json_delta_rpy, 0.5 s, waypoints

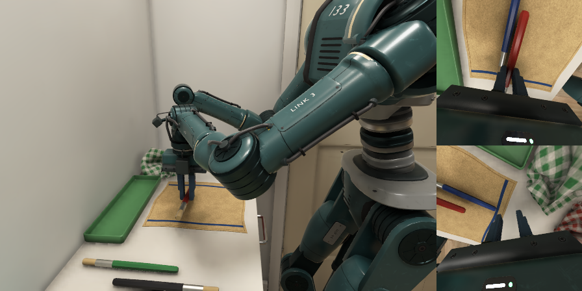R 487 -174 861, -1 -1 -100, 63 -78 0, 30. L 443 18 837, 0 1 -100, -100 -1 0, 14. Base. Camera 278 697 1208, 11 -94 -32, -99 -12 0

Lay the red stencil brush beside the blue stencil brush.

{"right": {"position": {"x": 7.9, "y": -38.2, "z": 4.4}, "rotation": {"roll": 0.0, "pitch": 0.1, "yaw": -18.0}}, "left": {"position": {"x": 0.6, "y": -48.5, "z": -6.4}, "rotation": {"roll": -0.1, "pitch": -0.1, "yaw": 0.0}, "grip": 0.09}, "base": {"forward": -0.1, "left": 0.0, "turn_left": 0.0}}
